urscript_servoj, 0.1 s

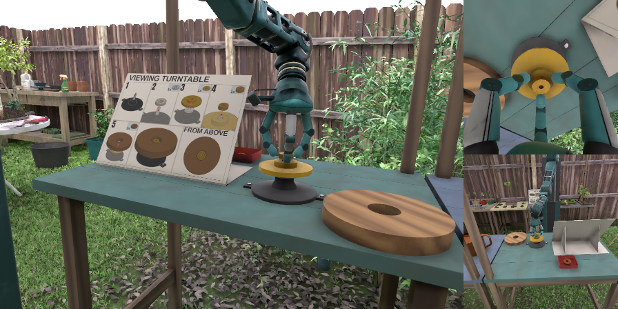R joints 18 37 40 -23 -106 -39, 479 -165 95, 4 3 -100, 94 35 5, 43, tips 0 -30 152, 26 15 152, -26 15 152. Torso joints 843. Base. Camera -187 -343 239, 88 41 -22, 43 -90 3
servoj([0.3117, 0.6375, 0.7011, -0.3931, -1.8588, -0.6826])
rq_move(180)
set_thumb([0.000, -0.030, 0.152])
set_index([0.026, 0.015, 0.152])
set_middle([-0.026, 0.015, 0.152])
set_torso([0.843])
set_base([0.000, 0.000, 0.0000])

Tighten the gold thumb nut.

servoj([0.2680, 0.5114, 0.9341, -0.5892, -1.7176, -1.1599])
set_index([0.027, 0.016, 0.152])
set_base([0.000, 0.000, -0.0004])
